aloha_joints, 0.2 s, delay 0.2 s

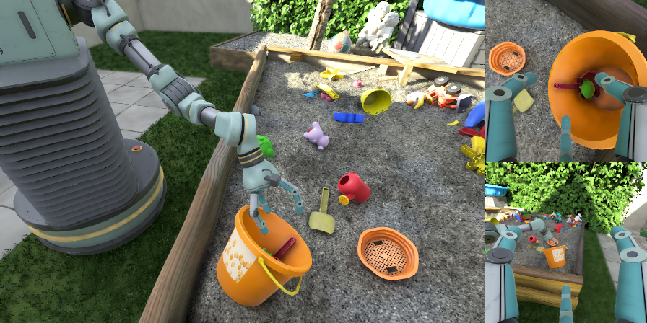R joints 27 45 -31 139 62 -42 134, 449 -62 729, 56 83 -7, 76 -54 -37, 142, tips 0 -82 147, 71 41 147, -71 41 147. L joints 41 24 -4 55 39 -74 127, 684 454 415, 54 13 -83, 40 -91 12, 100, tips 0 58 147, 50 -29 147, -50 -29 147. Torso joints 17. Camera 986 195 900, -69 38 -62, 49 87 -2
[0.709, 0.417, -0.072, 0.964, 0.689, -1.291, 2.212, 0.70, 0.000, 0.058, 0.147, 0.050, -0.029, 0.147, -0.050, -0.029, 0.147, 0.470, 0.793, -0.536, 2.425, 1.075, -0.725, 2.343, 1.00, 0.000, -0.082, 0.147, 0.071, 0.041, 0.147, -0.071, 0.041, 0.147, 0.017]

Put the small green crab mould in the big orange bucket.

[0.713, 0.391, 0.023, 1.289, 0.855, -1.906, 2.490, 0.71, 0.000, 0.058, 0.147, 0.050, -0.029, 0.147, -0.050, -0.030, 0.147, 0.471, 0.793, -0.536, 2.424, 1.076, -0.726, 2.344, 1.00, 0.000, -0.082, 0.147, 0.071, 0.041, 0.147, -0.071, 0.041, 0.147, 0.017]
